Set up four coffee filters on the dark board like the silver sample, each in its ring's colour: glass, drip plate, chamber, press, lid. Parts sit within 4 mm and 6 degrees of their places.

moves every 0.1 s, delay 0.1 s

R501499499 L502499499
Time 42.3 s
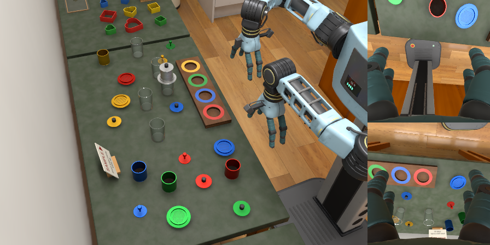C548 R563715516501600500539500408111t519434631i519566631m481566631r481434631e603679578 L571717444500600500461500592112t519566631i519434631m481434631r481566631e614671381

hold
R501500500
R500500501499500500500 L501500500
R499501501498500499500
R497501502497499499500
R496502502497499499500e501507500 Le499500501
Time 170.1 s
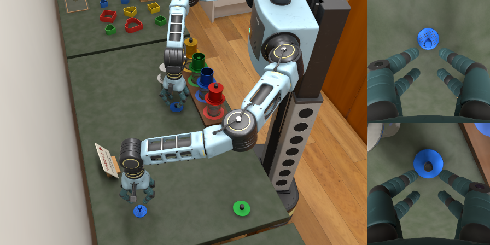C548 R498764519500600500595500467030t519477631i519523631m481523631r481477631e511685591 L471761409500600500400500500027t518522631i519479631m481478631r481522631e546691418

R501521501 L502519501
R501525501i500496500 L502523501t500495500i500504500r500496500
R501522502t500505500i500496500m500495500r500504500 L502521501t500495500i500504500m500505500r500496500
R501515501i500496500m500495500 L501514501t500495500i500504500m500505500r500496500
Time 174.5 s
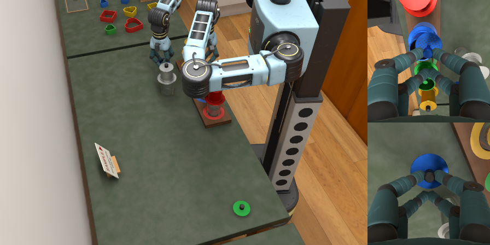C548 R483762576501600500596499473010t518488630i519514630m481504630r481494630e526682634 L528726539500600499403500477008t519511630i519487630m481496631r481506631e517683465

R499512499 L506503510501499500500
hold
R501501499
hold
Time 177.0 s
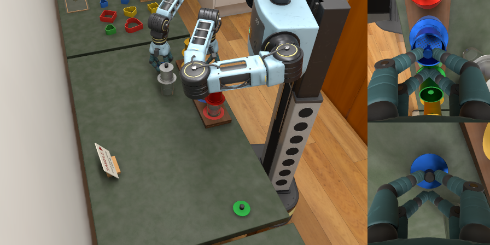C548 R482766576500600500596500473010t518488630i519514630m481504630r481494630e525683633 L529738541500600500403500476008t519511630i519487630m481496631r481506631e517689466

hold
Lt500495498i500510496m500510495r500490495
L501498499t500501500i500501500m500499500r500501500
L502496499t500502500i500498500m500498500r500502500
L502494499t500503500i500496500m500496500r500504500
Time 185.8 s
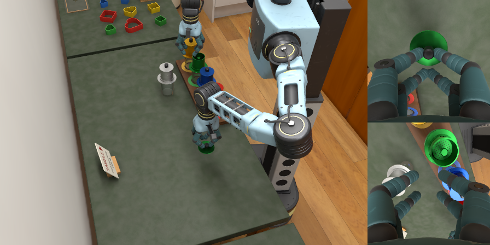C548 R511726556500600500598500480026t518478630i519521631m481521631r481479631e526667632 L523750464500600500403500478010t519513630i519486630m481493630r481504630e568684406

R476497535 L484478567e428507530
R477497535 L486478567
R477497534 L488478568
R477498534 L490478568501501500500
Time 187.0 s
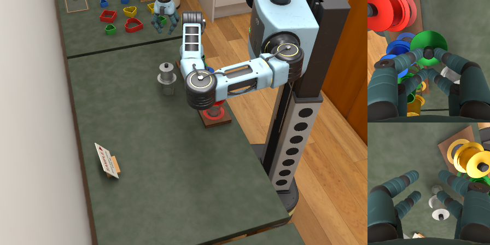C548 R486725590501600499598499480026t518478630i519521631m481521631r481479631e539670646 L515730532501600499402500478010t519513630i519486630m481493630r481504630e518683459

R477506532 L512487568
R481509528 L514491566
R487510519 L516496561
R493508510 L515502549
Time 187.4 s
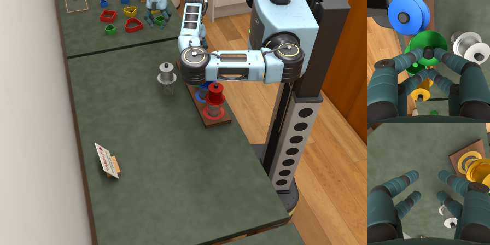C548 R479727600501600499598499480026t518478630i519521631m481521631r481479631e540672647 L518726555501600499402500478010t519513630i519486630m481493630r481504630e517680482

L511508533
R500501500 L507509518
hold
hold
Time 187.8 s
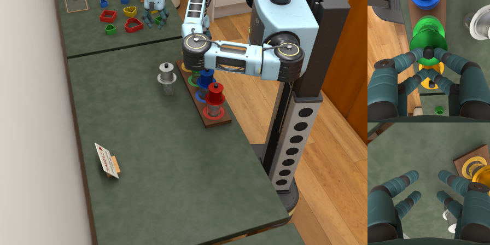C548 R477729602500600500598500480026t518478630i519521631m481521631r481479631e540672647 L522728566500600500402500478010t519513630i519486630m481493630r481504630e518681490

L501501500
hold
hold
hold
hold
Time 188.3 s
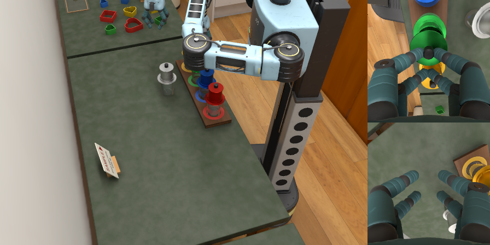C548 R477729602500600500598500480026t518478630i519521631m481521631r481479631e540672647 L522729566500600500402500478010t519513630i519486630m481493630r481504630e518681490

R501499498 L501500497
R501499497 L501500496
R501499497
hold
hold
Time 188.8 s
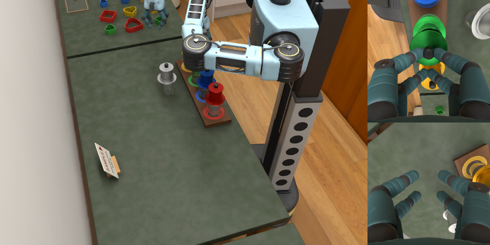C548 R477729602500600500598500480026t518478630i519521631m481521631r481479631e539672646 L522729566500600500402500478010t519513630i519486630m481493630r481504630e518681489

hold
L501505498
L501511497
L501516496
L501517497
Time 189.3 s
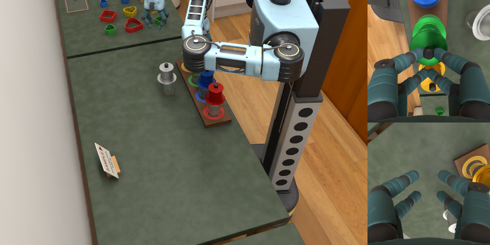C548 R477729602500600500598500480026t518478630i519521631m481521631r481479631e539672646 L522732565500600500402500478010t519513630i519486630m481493630r481504630e518682489

L501514498
L501511499
hold
hold
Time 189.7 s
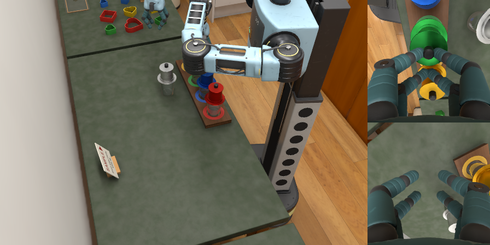C548 R477729602500600500598500480026t518478630i519521631m481521631r481479631e539672646 L522736565500600500402500478010t519513630i519486630m481493630r481504630e518684488

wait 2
L501500499t500494498i500509497m500509496r500491496
L501501499t500499500i500499500m500501500r500501500
L501500499t500502500i500498500m500498500r500502500
L501499499t500504500i500496500m500496500r500504500
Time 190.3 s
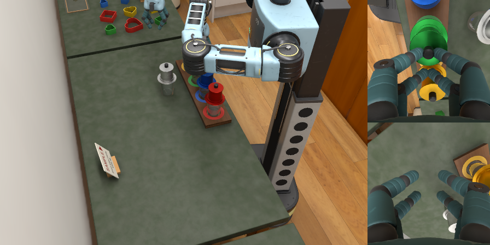C548 R477729602500600500598500480026t518478630i519521631m481521631r481479631e539672646 L522736565500600500402500478013t519514630i519485631m481492631r481506631e518684488

L501495499t500511500i500490500m500486500r500515500
L501489498t500526500i500475500m500474500r500528500
L498482492t500521500i500479500m500474500r500527500
L495477483t500512500i500487500m500482500r500519500
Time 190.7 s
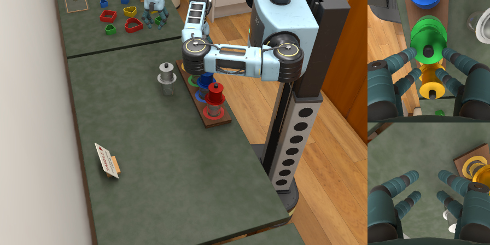C548 R477729602500600500598500480026t518478630i519521631m481521631r481479631e539672646 L521733565500600500402500478053t519535631i519466631m481471631r481528631e518683488

L490475467
L486476452
L484480440
L485483434
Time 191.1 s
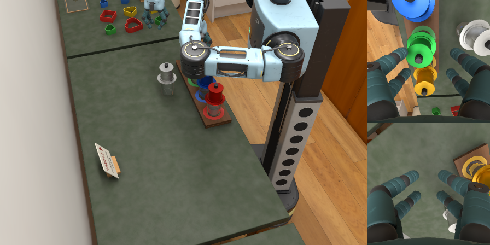C548 R477729602500600500598500480026t518478630i519521631m481521631r481479631e539672646 L517726551500600501402500478060t519538631i519462631m481463631r481537631e516680475

L488487431
L491489430
L494491430
L496492429
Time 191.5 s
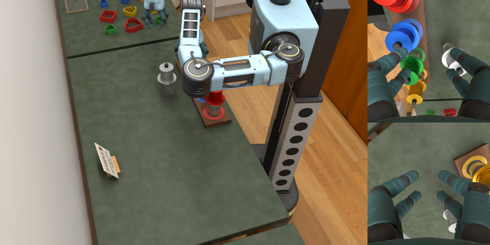C548 R477729602500600500598500480026t518478630i519521631m481521631r481479631e540672646 L513721529500600502402500478060t519538631i519462631m481463631r481537631e519680453

L499494429
L502494429
L505495429
L508495429
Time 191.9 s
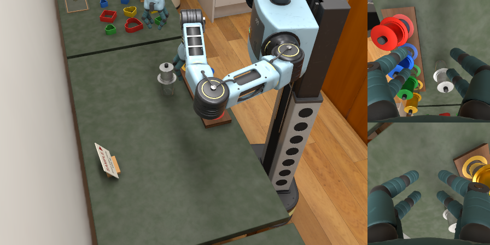C548 R477729602500600500598500480026t518478630i519521631m481521631r481479631e540672646 L513719506500600502402500478060t519538631i519462631m481463631r481537631e530680432

L510496429
L513496430
L516497430
L518497431
